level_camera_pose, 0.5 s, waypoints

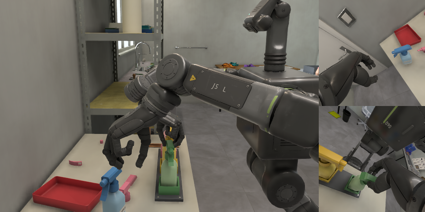R 39 368 864, 2 100 -2, 100 -2 -9, 18, tips 12 29 124, 25 61 125, 6 63 125, -10 43 56, -22 42 51. L -65 272 533, 0 100 0, 100 0 -3, 27, tips 15 -26 125, 24 -68 126, 6 -68 125, -10 -41 66, -21 -39 59. Base. Camera 564, 0 26 97, 100 0 0
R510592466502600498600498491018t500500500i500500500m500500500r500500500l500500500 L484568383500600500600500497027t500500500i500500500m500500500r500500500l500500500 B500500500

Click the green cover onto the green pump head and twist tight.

R510592466502600498597498477004t509539482i496482492m499479489 Lt500501500
